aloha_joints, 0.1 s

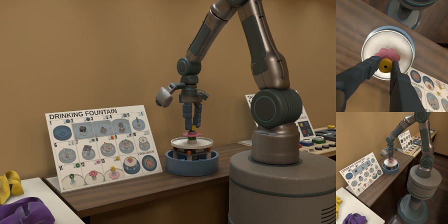R joints 3 15 124 0 41 -4, 448 -26 182, 0 0 -100, -1 100 0, 30. Torso joints 180. Base. Camera -619 1073 470, 73 -67 -14, -68 -74 -1
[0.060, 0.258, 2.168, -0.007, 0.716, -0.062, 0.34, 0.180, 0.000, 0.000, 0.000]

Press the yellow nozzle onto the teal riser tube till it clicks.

[0.060, 0.272, 2.174, -0.005, 0.699, -0.064, 0.00, 0.180, 0.000, 0.000, 0.000]
